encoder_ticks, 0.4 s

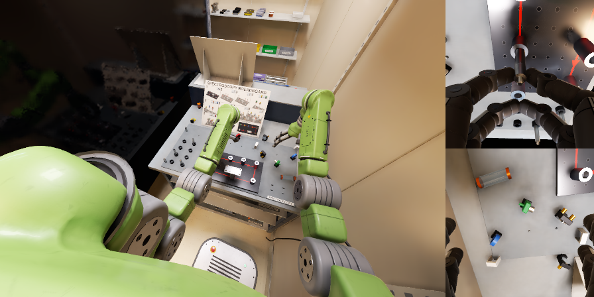R joints -10 35 37 45 111 158 31, 631 -101 203, 0 0 -100, 0 100 0, 126, tips 18 -74 147, 18 74 147, -18 74 147, -18 -74 147. L joints -1 2 59 48 108 142 124, 551 258 119, -2 26 -96, -100 -9 -1, 7, tips 18 12 146, 18 -12 146, -18 -6 143, -18 6 143. Torso joints 784. Base. Camera 104 29 763, 56 24 -80, 39 -92 0
1935,2443,2467,2560,3314,3845,2404,126,18,-74,147,18,74,147,-18,74,147,-18,-74,147,2041,2075,2721,2599,3277,3667,3464,7,18,12,146,18,-12,146,-18,-6,143,-18,6,143,784,0,0,2048

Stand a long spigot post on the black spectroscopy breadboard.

1935,2442,2468,2560,3314,3845,2404,126,18,-74,147,18,74,147,-18,74,147,-18,-74,147,2041,2076,2711,2604,3285,3660,3470,0,18,1,141,18,3,140,-18,4,139,-18,-4,139,784,0,0,2048
